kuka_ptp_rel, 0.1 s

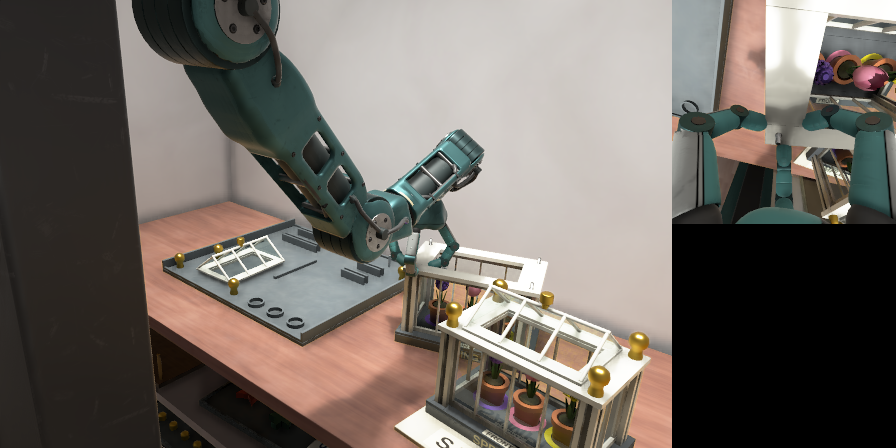R joints 5 33 77 40 -103 109, 559 27 145, -3 -2 -100, -19 -98 2, 38, tips 0 -29 136, 26 15 136, -20 12 136. Torso joints 771. Base. Camera -274 -434 573, 74 58 -34, 62 -78 2

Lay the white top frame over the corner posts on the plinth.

GRIP(23.8)
SET_thumb({thumb_x 0.0, thumb_y -2.2, thumb_z 1.1})
SET_index({index_x 5.0, index_y 2.0, index_z 4.0})
SET_middle({middle_x -4.0, middle_y -1.0, middle_z 1.9})
